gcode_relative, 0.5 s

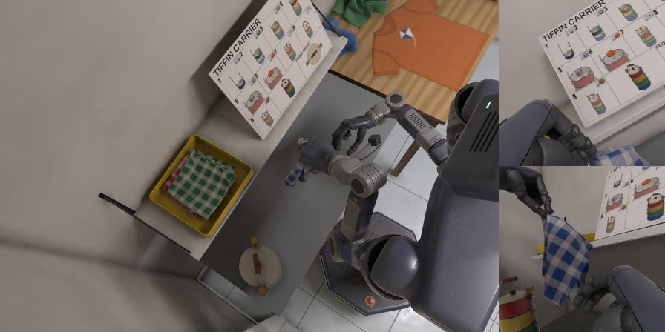R 342 -126 273, -7 90 -42, 80 30 52, 33, tips 15 23 124, 24 71 125, 6 71 126, -10 40 66, -22 39 59. L 399 6 465, 37 -16 -91, -93 0 -38, 0, tips 15 -37 125, 24 -49 125, 3 -47 124, -11 -43 56, -22 -42 51. Base. Camera 206 372 1484, 29 -21 -93, -82 -56 -13

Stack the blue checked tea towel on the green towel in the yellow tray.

T1 G91 G1 X8.1 Y6.4 Z1.3 A4.6 B11.5 C-0.4 S27.7
T1 M100 (thumb) 0.7 4.7 -1.1
T1 M100 (index) 0.0 -1.5 0.3
T1 M100 (middle) 0.0 -2.9 -1.0
T1 M100 (ring) 0.0 -0.1 -1.3
